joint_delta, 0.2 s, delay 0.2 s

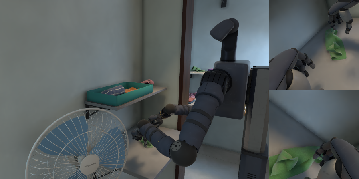R joints 26 17 -60 106 -14 -89 66, 499 -54 859, 17 -9 -98, 97 -14 18, 30, tips 15 16 124, 15 77 126, 6 44 74, -10 41 66, -21 39 59. L joints 7 51 -30 113 61 -40 -1, 450 170 872, 2 -32 -95, -81 55 -20, 33, tips 15 -13 124, 15 -80 125, 6 -44 75, -10 -40 66, -21 -39 59. Torso joints 764. Base. Camera -77 1109 1419, 52 -83 -21, -85 -53 0

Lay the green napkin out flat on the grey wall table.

R545508525434658612388498t500501500i500498500m500500500r500500500l499500500 L500500500500500500500501t500500500i500500500m500500499r500500500l500500500 B500500500
